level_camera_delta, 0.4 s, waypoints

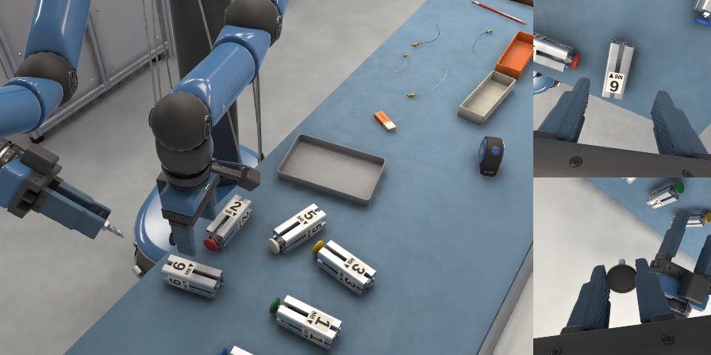R -224 574 464, 83 50 -23, -7 52 85, 28. L -110 699 546, 0 100 0, -34 0 -94, 64. Camera 870, 0 73 69, 100 0 0

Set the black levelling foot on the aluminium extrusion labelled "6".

R500599500500500500472 L499615503500501500500
